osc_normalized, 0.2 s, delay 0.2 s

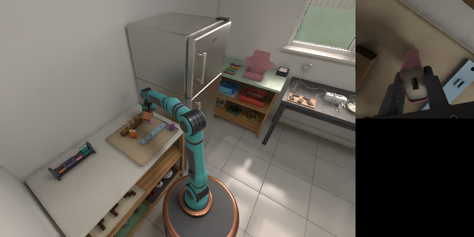R 704 -17 888, 0 0 -100, -45 -89 0, 27. Base. Camera -299 444 1835, 59 -45 -67, -60 -80 0

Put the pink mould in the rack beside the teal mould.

[-0.006, 0.216, 0.177, 0.000, 0.001, -0.072, 0.57, 0.000, 0.000, 0.000]
